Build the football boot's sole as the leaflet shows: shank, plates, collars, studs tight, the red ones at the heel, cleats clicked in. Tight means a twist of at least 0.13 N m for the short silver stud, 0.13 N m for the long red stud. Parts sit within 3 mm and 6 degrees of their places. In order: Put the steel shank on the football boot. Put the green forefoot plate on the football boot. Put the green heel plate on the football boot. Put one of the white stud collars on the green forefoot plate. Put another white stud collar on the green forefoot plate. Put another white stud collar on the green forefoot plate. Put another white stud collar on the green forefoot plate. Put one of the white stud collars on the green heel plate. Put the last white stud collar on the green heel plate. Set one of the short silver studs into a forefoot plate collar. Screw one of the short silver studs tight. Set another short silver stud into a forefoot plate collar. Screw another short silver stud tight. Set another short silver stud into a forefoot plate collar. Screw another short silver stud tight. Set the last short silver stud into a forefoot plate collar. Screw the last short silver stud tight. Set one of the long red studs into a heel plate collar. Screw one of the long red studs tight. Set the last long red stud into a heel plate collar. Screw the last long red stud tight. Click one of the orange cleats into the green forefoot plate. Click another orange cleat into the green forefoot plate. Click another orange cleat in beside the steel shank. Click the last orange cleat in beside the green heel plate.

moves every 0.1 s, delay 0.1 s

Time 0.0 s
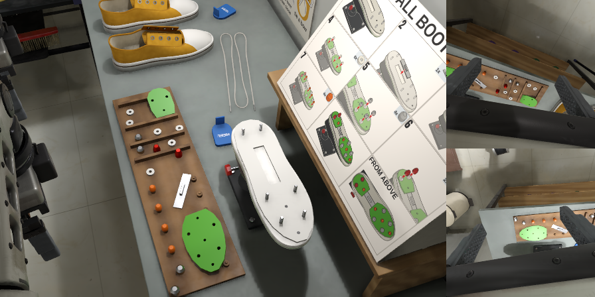C552 R440642329500600500455500589110e458598260 L411649394500600500455500589110e341592410

hold
R500497500 L500497500
R500490500e500491500 L500490500e500491500
R500483500e500482500 L500483500e500482500
R500481500e501479500 L500482500e500479501
R500486500e501484500 L500486500e500484501
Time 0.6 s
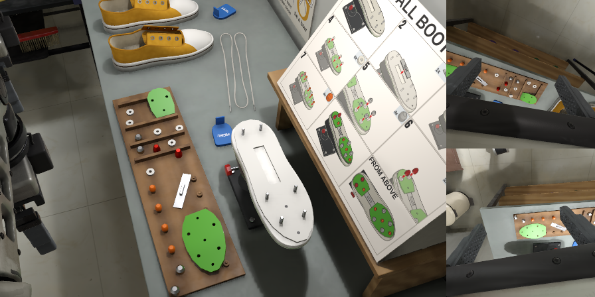C552 R440636329500600500455500589110e458594260 L411644394500600500455500589110e341588410

R500493500 L500493500
R500499500
hold
hold
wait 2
B502500494
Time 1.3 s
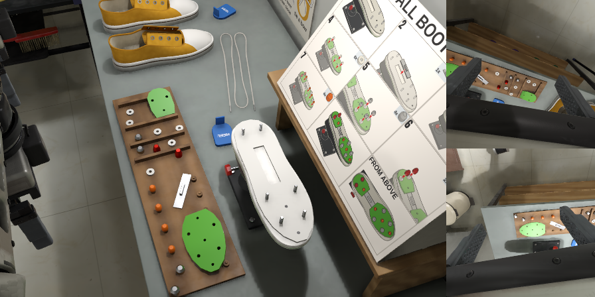C552 R440634329500600500455500589110e458590260 L411641394500600500455500589110e341584410

B506500482
R501500499 B511500467
B516499455
B520499445
L501500499 B522499437
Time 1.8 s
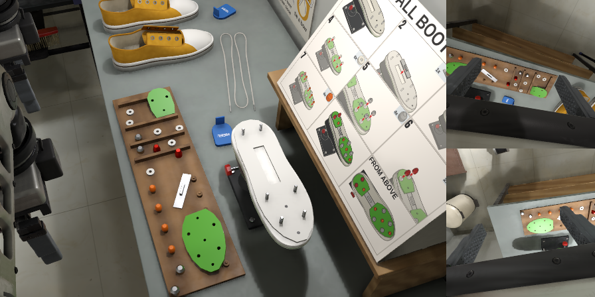C552 R447634323500600500463500593110e459590252 L423641390500600500463500593110e355584414

B524499431
R500500499 L501500499 B524498428
B524498428
B523498432
B522499438
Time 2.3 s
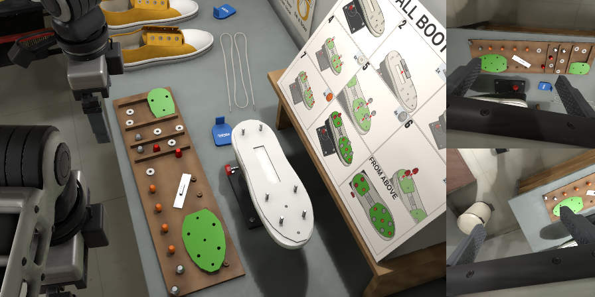C552 R463634303500600500489500599110e455590233 L458641375500600500489500599110e398584415

B519499447
B514499457
L499500501 B510500470
R499500501 B506500483
R500500502 L499500502
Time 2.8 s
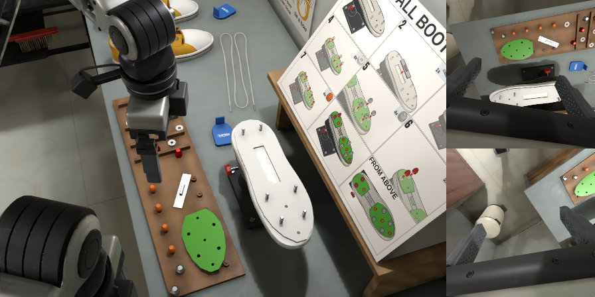C552 R470634287500600500508500600110e450590219 L479641358500600500508500600110e428584409

hold
hold
hold
hold
R494500486 L500500500500500500460
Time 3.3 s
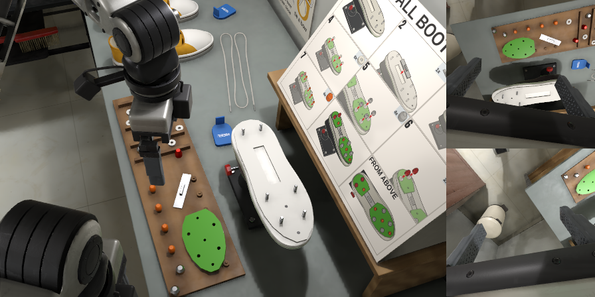C552 R471634287500600500509500600110e450590219 L480641358500600500508500600110e429584409

R489500472 L500500500500500500460
R487500466 L500500499500500500460
R488500469 L500500500500500500460
R492500482 L500500500500500500461
hold
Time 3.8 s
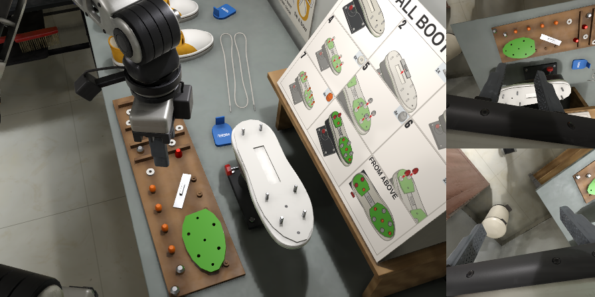C552 R466634274500600500509500600110e444594206 L480641358500600500509500600030e430584409

hold
hold
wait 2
L500500501
L502500501500500499500
L505500502500500497500
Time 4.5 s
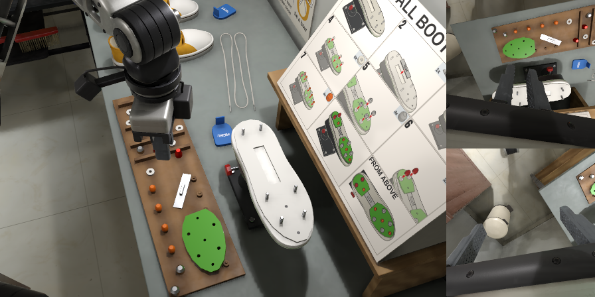C552 R465634272500600500509500600110e443594205 L480641358500600500509500600019e430584409

L509501503501500495500
L512501503501501493500
L515501504501501491500
L518500505501501488500
L522498506502501486500
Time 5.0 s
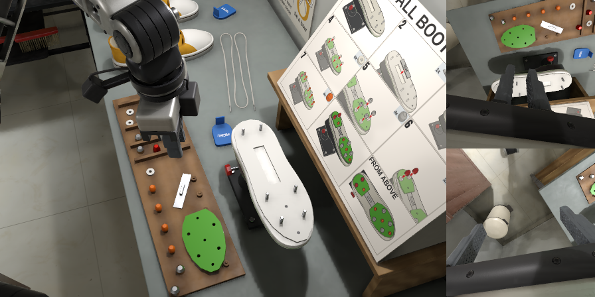C552 R465634272500600500509500600110e443594205 L486642359511599501509498600019e429584410

L525497507502502485500
L527495507502504484500e494500503
L529492506502505482500
L530489505503506480500
L530486504503507478500
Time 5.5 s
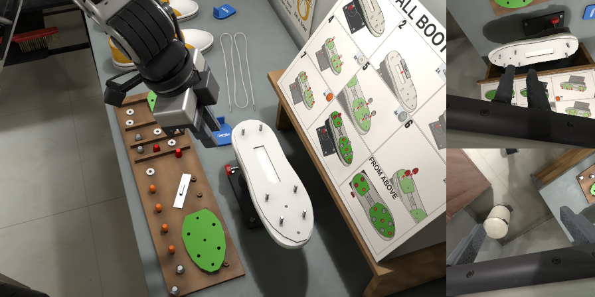C552 R465634272500600500509500600110e443594205 L500639363540592503513491599019e426585412

L529482502503509477500e492503505
L528478499504511477500e491501504
L526476497506513476500e492503505
L523473495507515476500e492506507
L520470494509518476500e491507508
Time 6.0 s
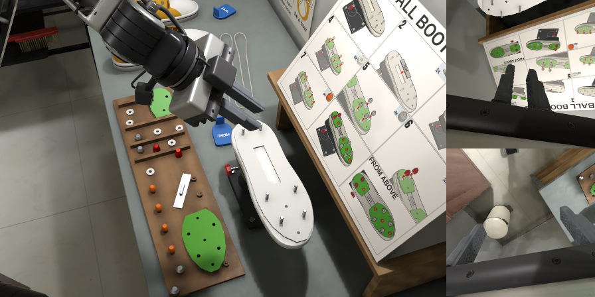C552 R465634272500600500509500600110e443594205 L516629363575566498525475594019e423587414

L517469494512520475500e491509510
L513469495515521474500e491512511
L508472495518522474500e491514512
L503475495522522474500e491516512
L498480493525522474500e492518512
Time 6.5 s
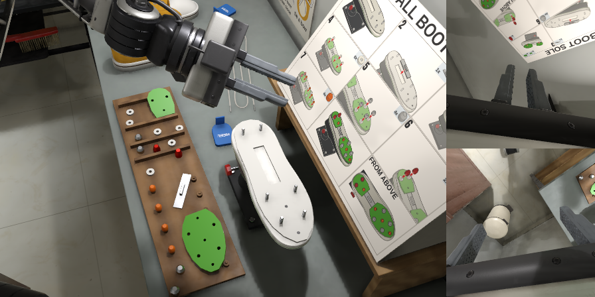C552 R465634272500600500509500600110e443594205 L524612360593528476537438569019e418592420

L493487491528522474500e493520512
L488495490529522474500e493521512
L483503488530522475500
L480513487532522476500
L478522487532522477500
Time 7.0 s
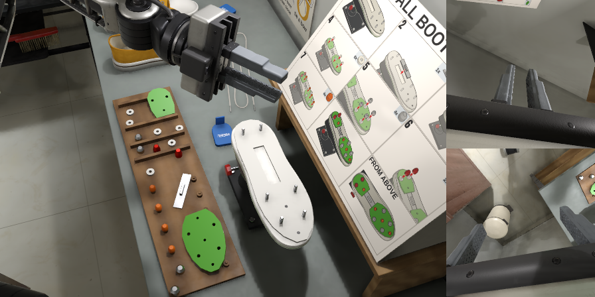C552 R465634273500600500509500600110e443594205 L519607355583505445514402511019e414602426

L476530488533523478500
L474538490533523479500e499522507
L473545493533523480500e500525507
R500500500 L473551496533524482500e501521505
L474554501532524483500e502518503
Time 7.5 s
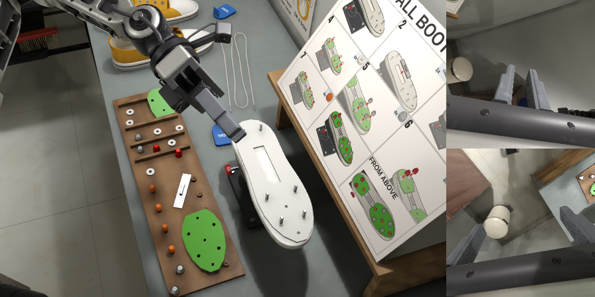C552 R465634272500600500509500600110e443594205 L505626349557519420465418455019e412615430

L476556506531524485500e503520503
L477557510531524487500e503519503
L478557514530524488500e503517502
L479555518529523490500e504517501
L482552522528522492500e505518501
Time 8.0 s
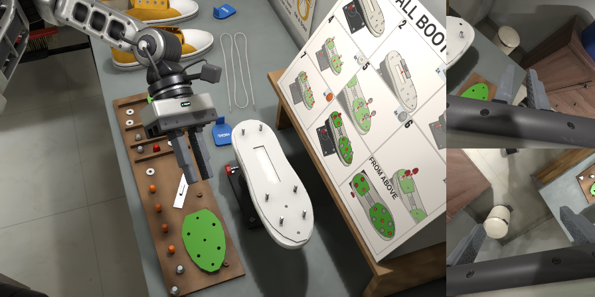C552 R465634272500600500509500600110e443594205 L492657353529556422423466446019e414625432

L484547524527522493500
L486543526525521495500
L488538527524520496500
L491533527522518497500e505514500
L493528527521517498500e508512498
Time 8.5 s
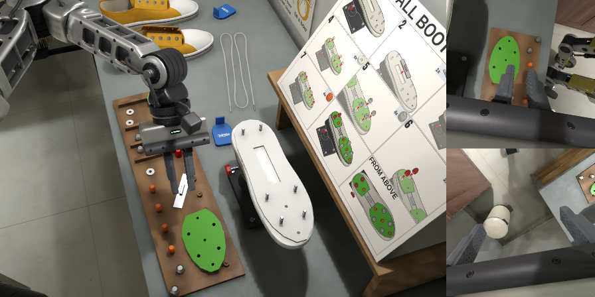C552 R465634272500600500509500600110e443594205 L484682366511586450403498475019e416634432

L495523526519516499500
L496520524517513500500
L496517522516512500500
L497512519514511500500
L498509516512509500500
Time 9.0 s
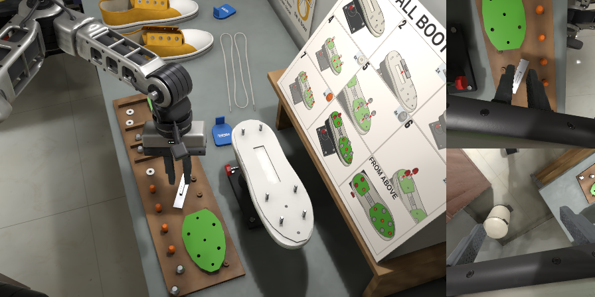C552 R465634272500600500509500600110e443594205 L481695380503598481400503504019e419640431

L499507514510507501500
L500505511508505501500
L500503508506504500500
L499502505504503500500
L499501503
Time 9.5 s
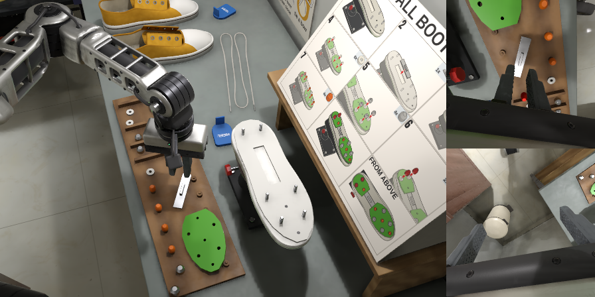C552 R465634272500600500509500600110e443594205 L480698387500600498402501518019e421643430

L500501501
hold
hold
L500515500
L500530500
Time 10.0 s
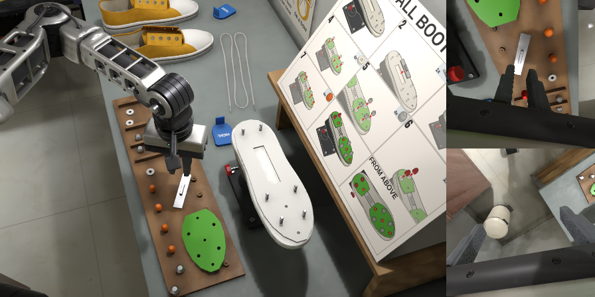C552 R465634272500600500509500600110e443594205 L480700388500600500402500519019e421643430

L500533500e502508498
L500529500e502507498
L500521500
L499514500
L500507500
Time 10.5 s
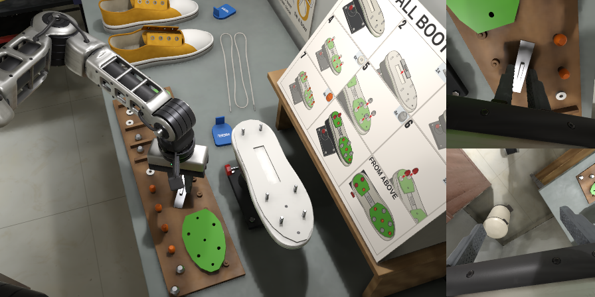C552 R465634272500600500509500600110e443594205 L480715388500600500402500519019e422647429

L500503500
L500501500
hold
hold
L500500500500500500481
hold
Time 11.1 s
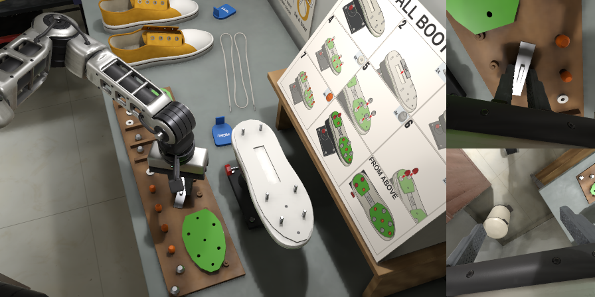C552 R465634272500600500509500600110e443594205 L480716388500600500402500519019e422648429

hold
hold
L500495500
L500485500
L501473500501498500500
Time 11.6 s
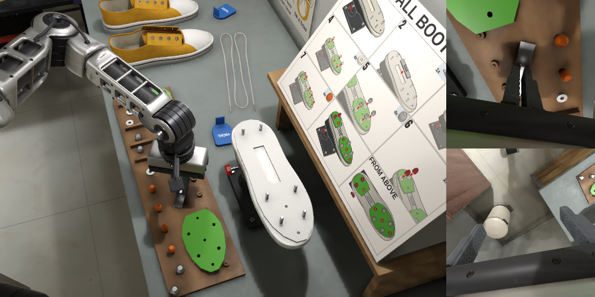C552 R465634272500600500509500600110e443594205 L480715388500600500402500519005e422648429

L503463499500495500500
L508457498500492500500
L513455498500490501500
L519456496500489501500
L526459495500488500500
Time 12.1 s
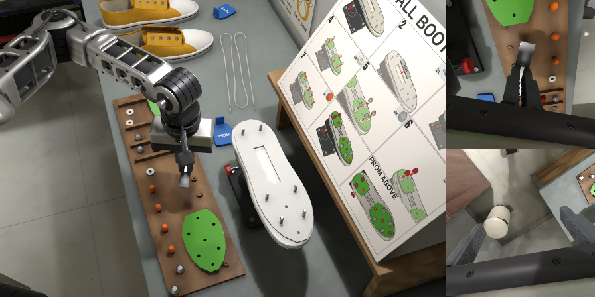C552 R465634272500600500509500600110e443594205 L485693387500600500400500505005e424645429

L532465493500488500500e538505483
L536470492500488500500e539496482
L541475491500488499500e538489481
L544482491500488499500e537485479
L545489491501489499500e533481479
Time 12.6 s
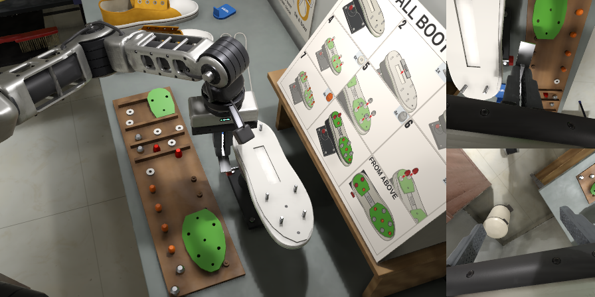C552 R465634272500600500509500600110e443594205 L504675383500600499402499482005e444646419

L545497491501491499500e530480478
L537505493500493499500e522483482
L522512496e511493490
L510513499
R500500500
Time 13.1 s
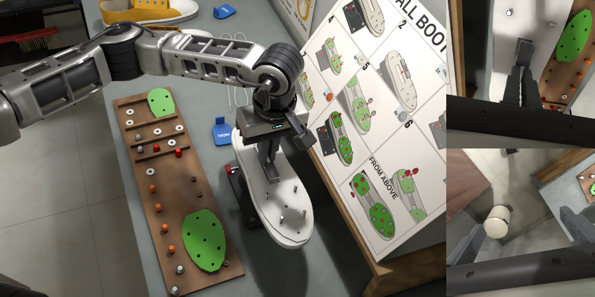C552 R465634272500600500509500600110e443594205 L522676379500600500405500470005e459638409

hold
hold
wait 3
L499501501
L499502501
L500503501
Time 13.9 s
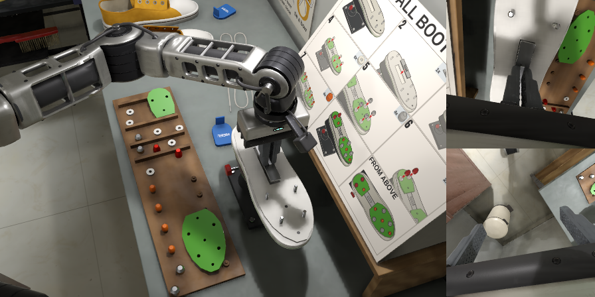C552 R465634272500600500509500600110e443594205 L522678380500600500405500470005e458639409

L500504500
L500505500
L500505500
L500504500
L500503500
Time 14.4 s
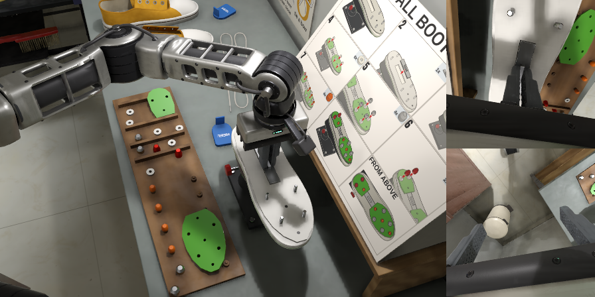C552 R465634272500600500509500600110e443594205 L522680380500600500405500470005e458640409

hold
hold
L500501500500500500512
hold
hold
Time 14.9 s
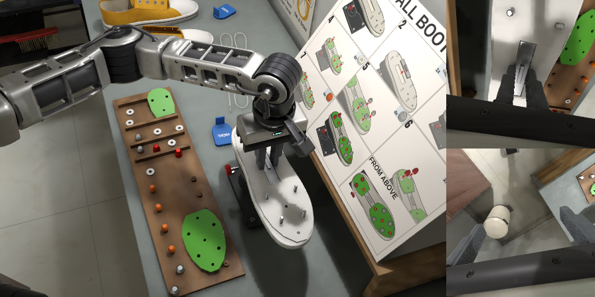C552 R465634272500600500509500600110e443594205 L522681380500600500405500470017e458640409

hold
L499495499
L497485498
L489479494501500499540
L476478487501500498540
L466482481501500497540
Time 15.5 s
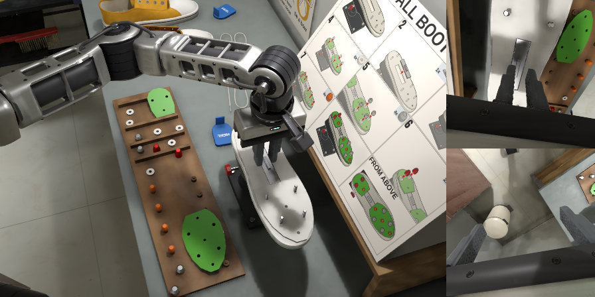C552 R465634272500600500509500600110e443594205 L520676378501600501405501470028e457638410

L462489478501500497531
L460499476501500497500
L460508476501499496500
L464519478501499497500
L470530481501500497500
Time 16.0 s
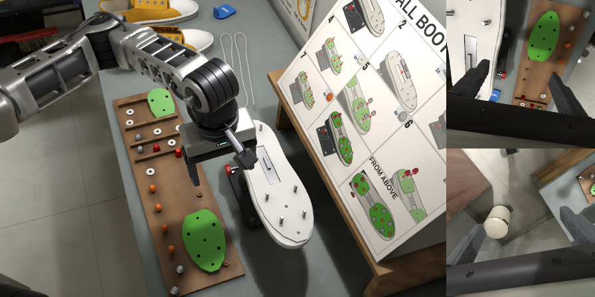C552 R465634272500600500509500600110e443594205 L500672366509600503405509470088e450638417

L478539486501500497500
L486544491501500497500
L494545495501500497500
L500545497501500497500
L503538499
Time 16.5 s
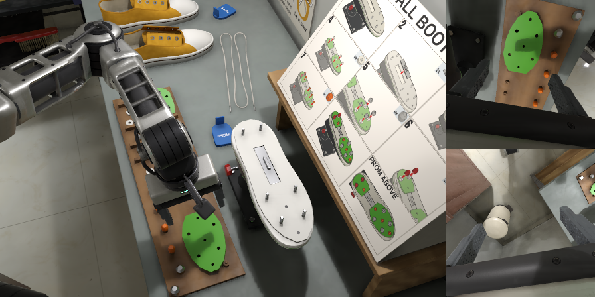C552 R465634272500600500509500600110e443594205 L489693360515599506406516470088e446645419

L503528501500500499500
L502517501
L501507501
hold
hold
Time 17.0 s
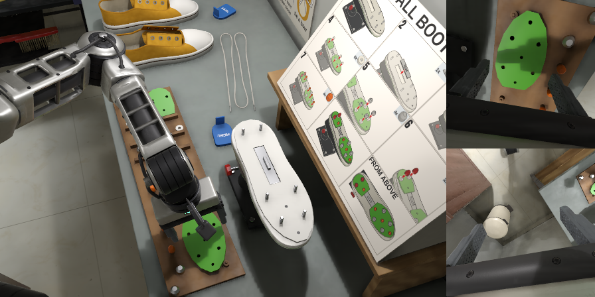C552 R465634272500600500509500600110e443594205 L491706360517598506406518470088e445650418

hold
L501507500
L503515501
L503517501
L502515501
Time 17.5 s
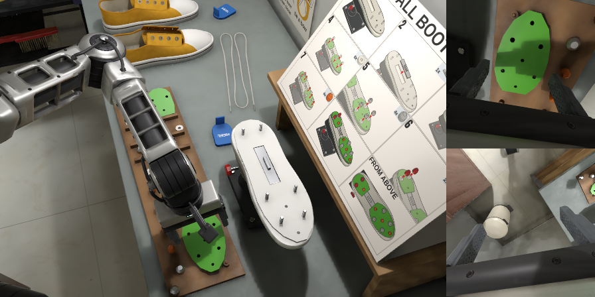C552 R465634272500600500509500600110e443594205 L492711360517598506406518470088e445651418

L502511500
L501507500
L501504500
L501501500500500499500
L500500500
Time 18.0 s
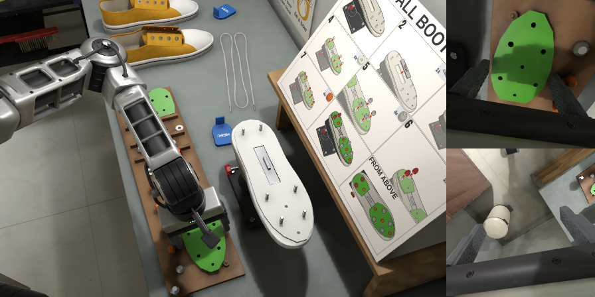C552 R465634272500600500509500600110e443594205 L492715360517598506406518470088e445653417

hold
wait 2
L500500500500500500460
L500500500500500500460
L500500500500500500460
L500500500500500500490
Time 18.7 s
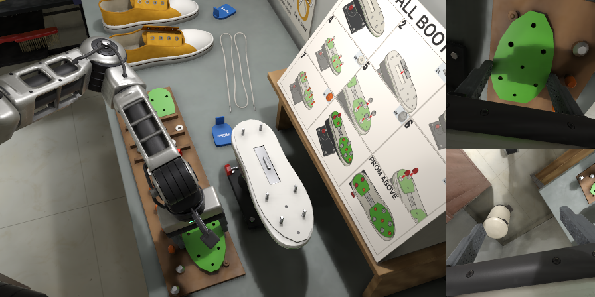C552 R465634272500600500509500600110e443594205 L492715360518598506407519470080e444653417

L500498500500500500490e501495501
L498489500500500500490
L496477499
L496464497499500502500
L498454497499500504500
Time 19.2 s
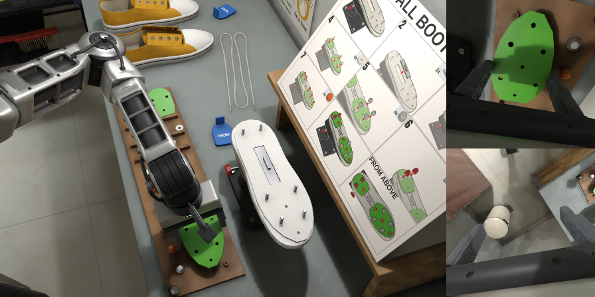C552 R465634272500600500509500600110e443594205 L491708360517598506407518469080e444650418

L503449498499500504500
L509449498499500505500
L518451499499500505500
L526454499499501505500
L533461499499501505500e523481483
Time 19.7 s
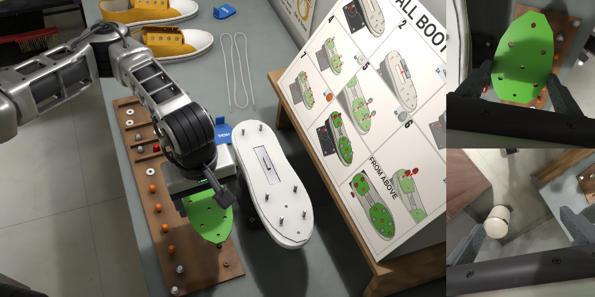C552 R465634272500600500509500600110e443594205 L497680359509600504405509469080e450642416

Re498498500 L539468500498500505500e523473481
L545479502499500504500e523476478
L546491503499500503500e522487475
L533506502e514498483
L518515501
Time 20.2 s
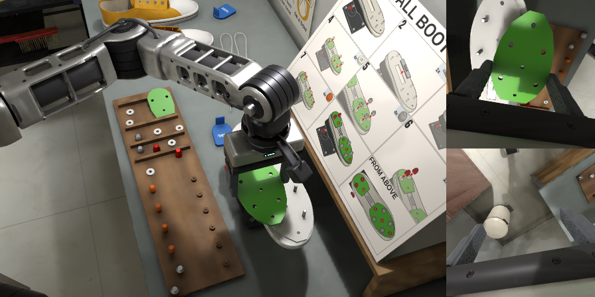C552 R465634272500600500509500600110e443593205 L519668359499600500405500470080e463632403

L507512501
hold
hold
hold
L501501500
L504501500
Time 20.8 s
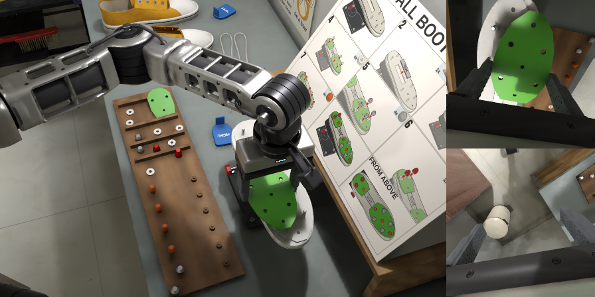C552 R465634272500600500509500600110e443593205 L522672360500600501405501470080e465633401

L506501500
L506500500
L505500499
L505501499
L506501500
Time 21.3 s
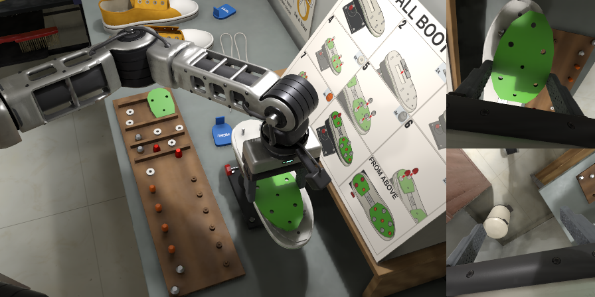C552 R465634272500600500509500600110e443593205 L524673359500600501405501470080e466633400

L506501500
L505501500
L505501500
L505501500
L505502500
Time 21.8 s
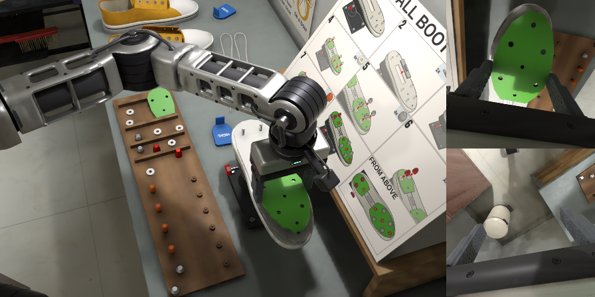C552 R465634272500600500509500600110e443593205 L528673360500600501405501470080e468633397

L504503500
L502504499
L501505499
L500505500
L500505500
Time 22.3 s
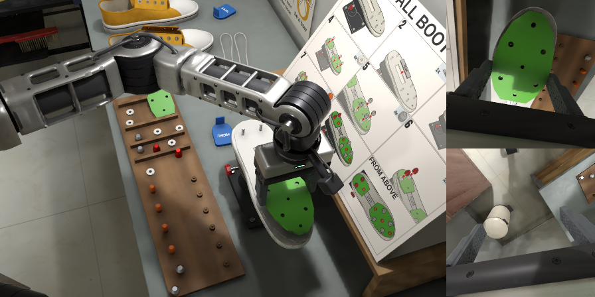C552 R465634272500600500509500600110e443593205 L529675359500600501405501470080e468633396

L500505500
L500505500
L500505500
L500505500
L500505500
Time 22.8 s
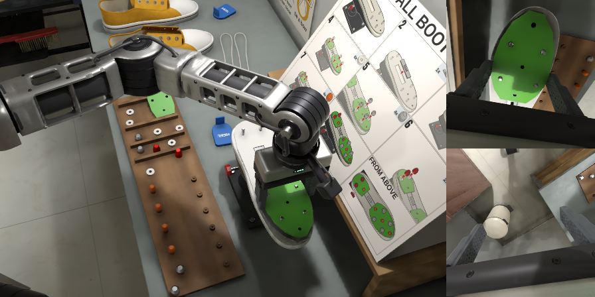C552 R465634272500600500509500600110e443593205 L529678359500600501405501470080e468635396

L500504500
L500504500
L499504500
hold
hold
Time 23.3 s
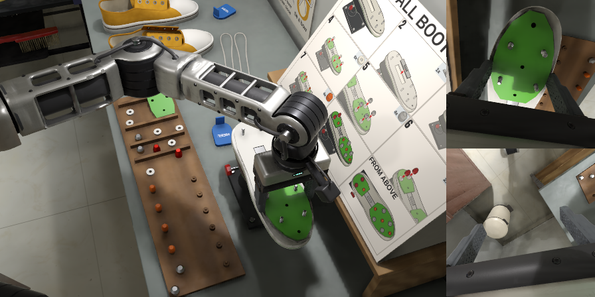C552 R465634272500600500509500600110e443593205 L529680359501600501405501470080e468636397

hold
L500501500500500500510
hold
hold
hold
L500495501
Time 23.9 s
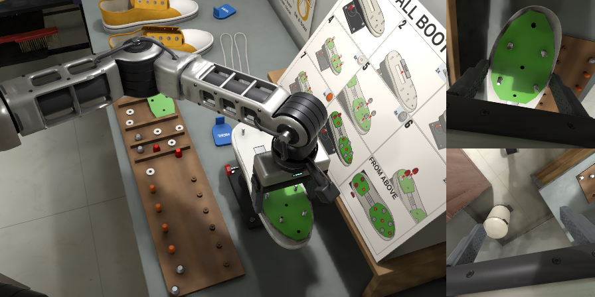C552 R465634272500600500509500600110e443593205 L529681359500600501405501470090e468636397

L499484502
L493477510500500500480
L482479524501499500500
L473485537502499501500
L469490542
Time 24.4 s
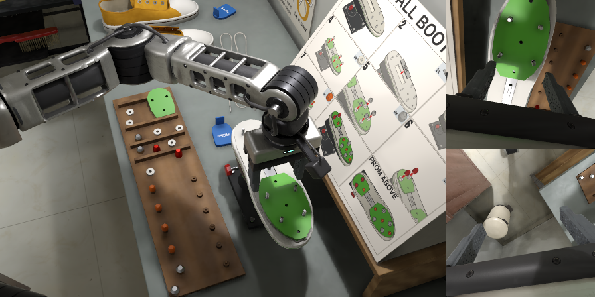C552 R465634272500600500509500600110e443593205 L523672367500600502405501469070e465633402

L468495543502500501500
L467499544502499501500
L468501544502499502500
L468503544503499502500
L468505544
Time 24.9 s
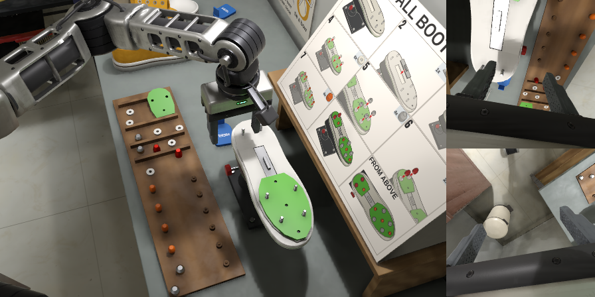C552 R465634272500600500509500600110e443593205 L505670391499600505405501468070e446633420

L468507544502499501500
L469508544503499502500
L469510543503499502500
L469513543502499501500
L469515543502499501500
